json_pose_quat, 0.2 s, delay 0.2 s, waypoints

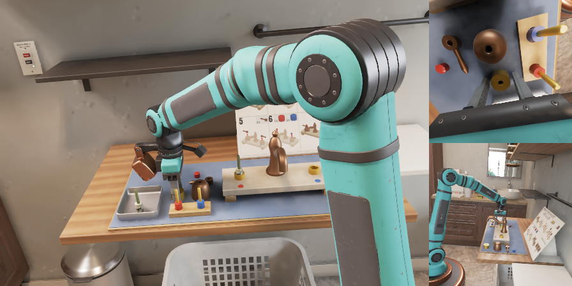R 605 326 791, 0 0 -100, -99 14 0, 50. Camera -289 292 1364, 90 -8 -44, -14 -99 -9
{"arm": {"position": [0.605, 0.326, 0.791], "rotation": [0.002, 0.657, -0.754, -0.001], "gripper": 0.050}}

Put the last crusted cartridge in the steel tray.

{"arm": {"position": [0.603, 0.269, 0.863], "rotation": [0.002, 0.581, -0.814, 0.000]}}
